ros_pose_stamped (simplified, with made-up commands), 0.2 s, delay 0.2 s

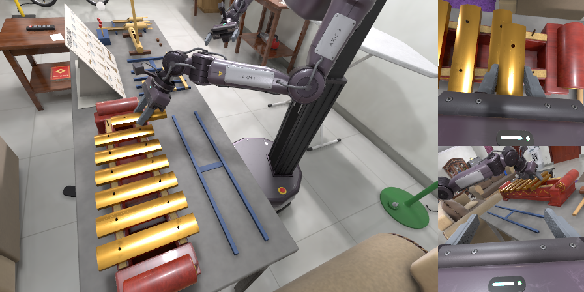R 335 -144 951, 34 94 -7, 88 -34 -34, 110. L 625 247 857, 58 19 -79, 31 -95 0, 41. Base. Camera 485 819 1345, -15 -66 -73, -99 10 11
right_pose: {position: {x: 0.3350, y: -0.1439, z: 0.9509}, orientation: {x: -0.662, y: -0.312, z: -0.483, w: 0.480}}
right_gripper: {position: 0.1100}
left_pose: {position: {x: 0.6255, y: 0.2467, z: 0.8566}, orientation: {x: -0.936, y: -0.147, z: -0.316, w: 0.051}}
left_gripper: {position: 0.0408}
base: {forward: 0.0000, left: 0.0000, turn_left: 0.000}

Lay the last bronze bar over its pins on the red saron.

right_pose: {position: {x: 0.3346, y: -0.1444, z: 0.9510}, orientation: {x: -0.662, y: -0.312, z: -0.483, w: 0.480}}
left_pose: {position: {x: 0.6852, y: 0.2224, z: 0.8544}, orientation: {x: -0.934, y: -0.149, z: -0.321, w: 0.052}}
left_gripper: {position: 0.0308}
base: {forward: -0.0002, left: 0.0000, turn_left: 0.000}
